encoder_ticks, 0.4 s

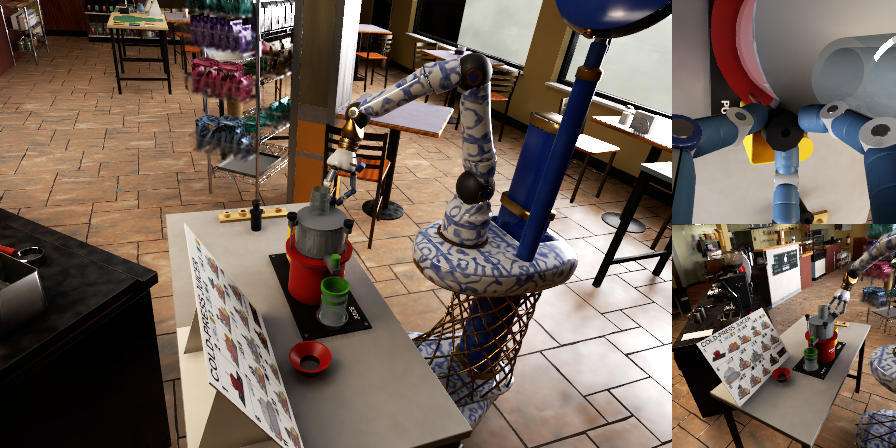R joints 1 10 -29 117 35 50 -29, 471 -110 270, 32 24 -92, 89 -41 20, 22, tips 0 -21 146, 16 10 145, -14 11 146. Torso joints 490. Base. Camera 924 1012 878, -34 -80 -50, -94 34 9
2056,2159,1714,3376,2450,2620,1720,22,0,-21,146,16,10,145,-14,11,146,490,0,0,2048

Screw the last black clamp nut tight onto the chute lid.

1915,2058,1712,3484,2167,2386,2504,8,0,-10,141,3,2,138,1,0,137,491,0,0,2048
